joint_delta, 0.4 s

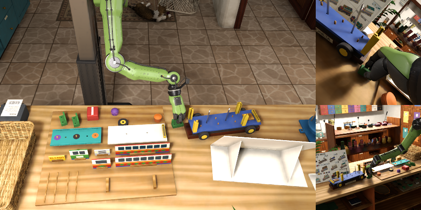R joints -4 36 85 -73 81, 397 -501 38, 0 0 -100, 25 -97 0, 3, tips 15 37 124, 24 55 126, 6 55 126, -10 41 59. Torso joints 879. Base. Camera 208 -1506 1172, 5 70 -72, 100 -3 4

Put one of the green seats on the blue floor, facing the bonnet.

R481534583431515497t502515495i498491497m500493497r500502497 B500500500
